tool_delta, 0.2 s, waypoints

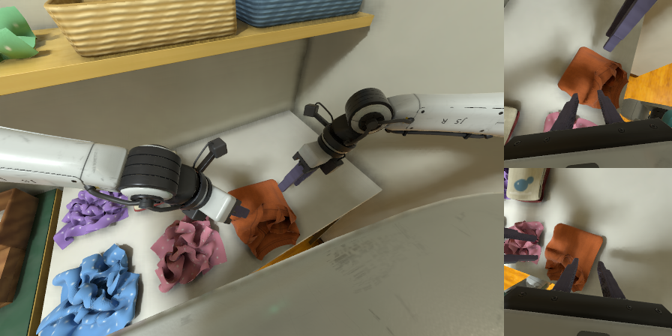R 110 412 264, -35 94 3, 81 28 52, 47. L -42 412 189, 33 91 24, 81 -15 -56, 47. Base. Head -20 52. Camera 1311, 0 79 61, 100 0 0

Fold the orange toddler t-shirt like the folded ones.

R513502501497498516505 L513491501498497508505
